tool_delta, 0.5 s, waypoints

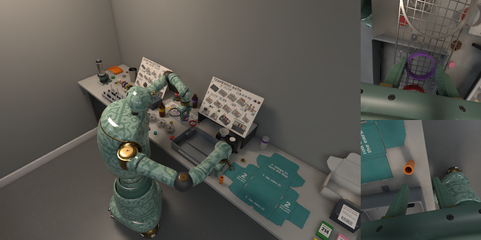R 232 1081 771, 0 100 1, -67 1 -75, 44. L 36 1000 1185, 0 100 0, 70 0 72, 52. Base. Camera 2008, 0 65 76, 100 0 0

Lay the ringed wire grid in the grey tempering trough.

R516473521 L449445574500500500490 B500500500
